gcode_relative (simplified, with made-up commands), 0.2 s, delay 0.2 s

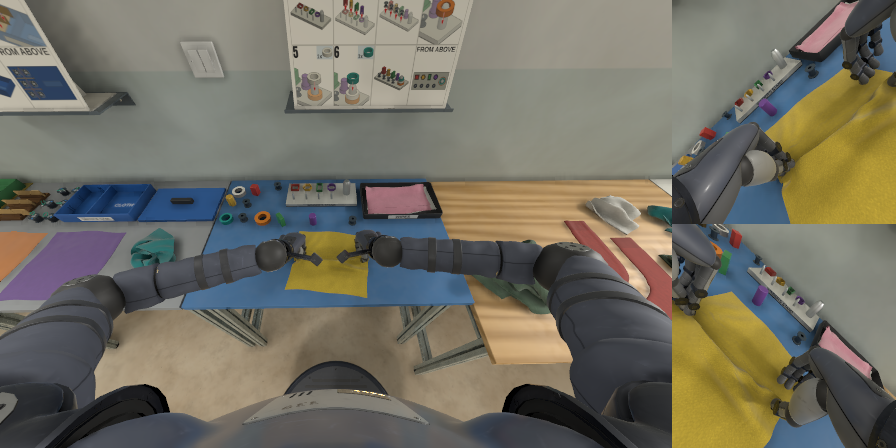R 498 -83 20, 2 2 -100, 98 18 3, 22, tips 15 28 125, 21 65 125, 4 64 125, -12 65 122, -28 67 110. L 492 113 15, 3 -3 -100, -99 16 -3, 0, tips 13 -50 123, 22 -50 126, 2 -48 125, -12 -47 121, -28 -49 109. Base. Head 0 52. Camera 125 0 658, 62 0 -79, 0 -100 0

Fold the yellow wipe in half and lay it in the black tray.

T1 G91 G1 X-0.4 Y0.0 Z8.4 A0.0 B0.0 C0.0 S41.5
T1 M100 (thumb) 0.0 -4.7 0.1
T1 M100 (index) 0.0 5.0 0.0
T1 M100 (middle) 0.0 6.2 0.0
T1 M100 (ring) 0.0 4.6 0.0
T1 M100 (little) 0.0 4.6 0.0
T2 G91 G1 X-0.2 Y0.1 Z3.1
